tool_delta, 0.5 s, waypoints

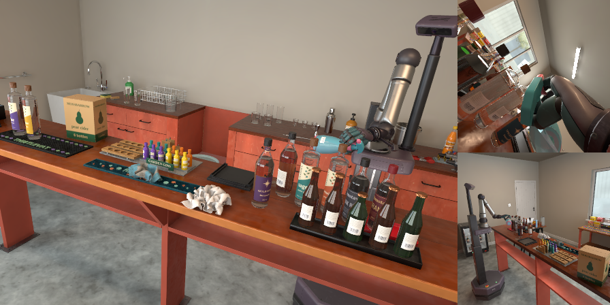R 535 421 1272, -76 63 -16, -45 -69 -57, 43, tips 17 17 124, 21 75 124, 5 77 125, -13 72 121, -28 75 109. Base. Camera 674, 3 35 93, 100 -9 0

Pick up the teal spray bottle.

R477512512489464430486t496509499i500498501m500498500r500500501l500500500 B500500500
